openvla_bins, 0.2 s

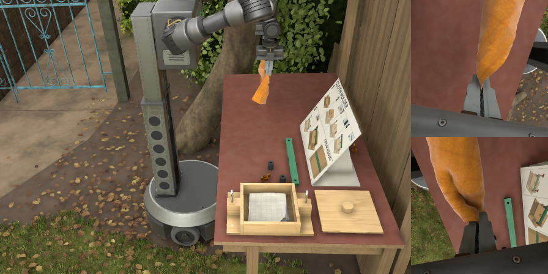R 279 -284 1807, 4 81 59, 100 1 -8, 2. L 297 -437 2010, 4 87 48, -100 0 8, 2. Base. Camera 1968, -5 -80 -59

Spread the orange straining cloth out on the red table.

131 104 110 128 127 129 1 131 105 110 128 127 129 0 129 128 128
